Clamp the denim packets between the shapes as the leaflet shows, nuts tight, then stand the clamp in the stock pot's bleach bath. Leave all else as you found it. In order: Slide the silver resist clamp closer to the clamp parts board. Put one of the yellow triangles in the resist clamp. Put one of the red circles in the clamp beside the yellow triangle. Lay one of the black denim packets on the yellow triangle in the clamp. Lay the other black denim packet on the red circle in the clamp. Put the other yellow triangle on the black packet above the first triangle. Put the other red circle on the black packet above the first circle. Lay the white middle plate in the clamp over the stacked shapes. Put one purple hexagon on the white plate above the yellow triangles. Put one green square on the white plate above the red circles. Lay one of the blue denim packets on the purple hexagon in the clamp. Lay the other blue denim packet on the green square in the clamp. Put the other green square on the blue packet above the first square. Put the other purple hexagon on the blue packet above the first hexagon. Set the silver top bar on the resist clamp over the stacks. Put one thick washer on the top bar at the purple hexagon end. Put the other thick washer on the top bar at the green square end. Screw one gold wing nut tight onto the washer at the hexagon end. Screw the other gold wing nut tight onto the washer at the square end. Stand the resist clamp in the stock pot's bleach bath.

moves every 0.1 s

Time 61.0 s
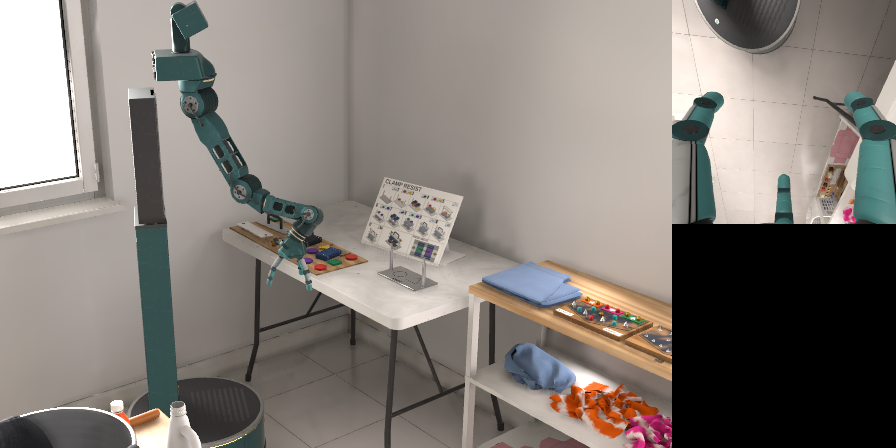C519 R466798959501600500597499522148t500416653i573542653m427542653e424724989

B525500486
B535500480
B544499475
R502501499 B551499470
R501501499 B557499467
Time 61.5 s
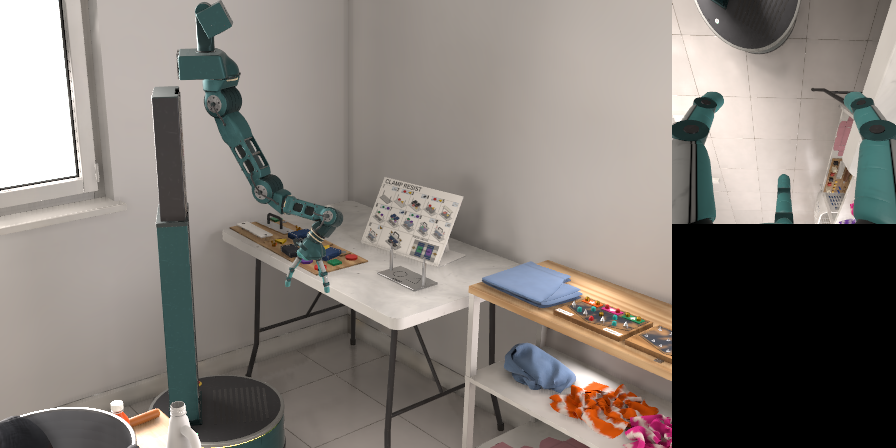C519 R484798955500600500599500514148t500416653i573542653m427542653e442724988

B562498465
B566498463
B568498463
B568498463
B567498462
